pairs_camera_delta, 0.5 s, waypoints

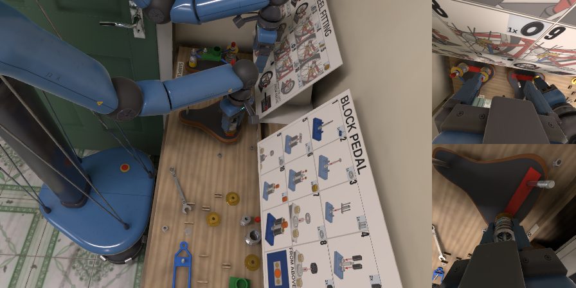R 50 -66 963, -11 52 85, 78 -48 40, 38. L 133 -275 939, -11 52 85, -3 85 -52, 94. Base. Camera 865, 11 -52 -85

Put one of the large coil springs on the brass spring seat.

R: position x=-1 y=+6 z=+10 rotation rx=+0.1 ry=+0.2 rz=-0.1 grip=-9 | L: position x=+0 y=+0 z=+0 | base forward=+0 left=+0 turn_left=+0.0
